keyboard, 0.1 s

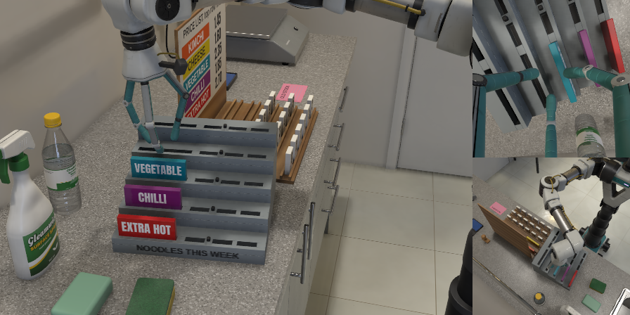R -147 554 1042, 11 99 8, -86 14 -50, 41, tips 0 -27 199, 23 13 199, -23 13 199. Base. Camera 728, 0 49 87, 100 0 0

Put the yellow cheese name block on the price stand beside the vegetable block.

> d6 r5 w12 q4
